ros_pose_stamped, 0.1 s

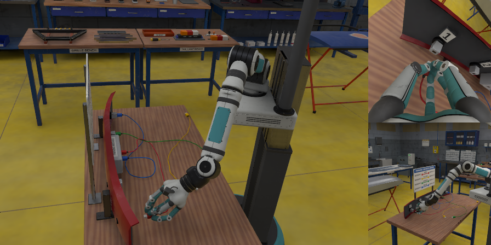R 434 646 88, 72 25 -65, 12 -96 -23, 8, tips 0 -5 145, 12 0 148, 2 8 147, -11 20 146, -20 -9 146. Base. Camera 311 1441 910, 4 -87 -50, -99 -8 7
pose: {position: {x: 0.4340, y: 0.6459, z: 0.0884}, orientation: {x: -0.909, y: -0.008, z: -0.395, w: 0.132}}
gripper: {position: 0.0076}
thumb: {thumb_x: 0.0000, thumb_y: -0.0046, thumb_z: 0.1454}
index: {index_x: 0.0116, index_y: -0.0002, index_z: 0.1478}
middle: {middle_x: 0.0017, middle_y: 0.0081, middle_z: 0.1472}
ring: {ring_x: -0.0111, ring_y: 0.0197, ring_z: 0.1461}
little: {little_x: -0.0203, little_y: -0.0086, little_z: 0.1457}
base: {forward: 0.0000, left: 0.0000, turn_left: 0.000}

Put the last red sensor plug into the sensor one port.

pose: {position: {x: 0.4377, y: 0.6470, z: 0.0884}, orientation: {x: -0.907, y: -0.009, z: -0.399, w: 0.133}}
gripper: {position: 0.0000}
thumb: {thumb_x: 0.0000, thumb_y: -0.0021, thumb_z: 0.1440}
index: {index_x: 0.0055, index_y: 0.0008, index_z: 0.1447}
middle: {middle_x: 0.0008, middle_y: 0.0022, middle_z: 0.1443}
ring: {ring_x: -0.0112, ring_y: 0.0162, ring_z: 0.1448}
little: {little_x: -0.0186, little_y: -0.0058, little_z: 0.1449}
base: {forward: 0.0002, left: 0.0001, turn_left: 0.000}
